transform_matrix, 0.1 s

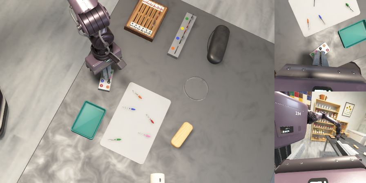R 364 -50 279, -49 87 -7, 83 49 27, 110. L 377 597 47, 26 5 -97, 19 -98 0, 4. Camera 838 281 1388, -25 27 -93, 45 89 13
right matrix: -0.265 0.828 -0.494 0.364 -0.073 0.494 0.866 -0.050 0.962 0.265 -0.070 0.279; gripper: 0.110
left matrix: 0.947 0.194 0.255 0.377 0.187 -0.981 0.049 0.597 0.260 0.001 -0.966 0.047; gripper: 0.004

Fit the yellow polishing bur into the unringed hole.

right matrix: -0.265 0.828 -0.494 0.364 -0.074 0.494 0.866 -0.050 0.961 0.267 -0.070 0.279
left matrix: 0.946 0.194 0.258 0.376 0.186 -0.981 0.056 0.597 0.264 -0.005 -0.964 0.047; gripper: 0.019
